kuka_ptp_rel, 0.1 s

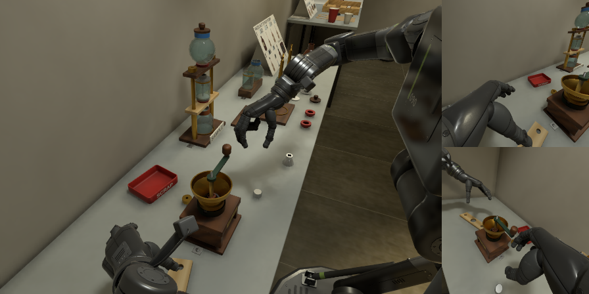R joints 51 57 -70 131 40 -53 64, 376 -93 210, -4 35 -94, 94 34 9, 42, tips 15 18 124, 24 75 126, 6 76 125, -10 40 66, -22 39 60. L joints 25 39 -13 83 84 -62 -14, 518 252 163, -5 -56 -83, -92 34 -17, 96, tips 15 12 123, 21 -106 124, 4 -106 125, -13 -107 122, -28 -104 102. Torso joints 329. Base. Camera 311 547 650, 20 -79 -58, -96 -26 2

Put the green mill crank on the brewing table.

R: PTP_REL {A1 -0.03, A2 -1.30, A3 1.49, A4 0.66, A5 -1.36, A6 -3.47, A7 4.96}
R: GRIP(42.1)
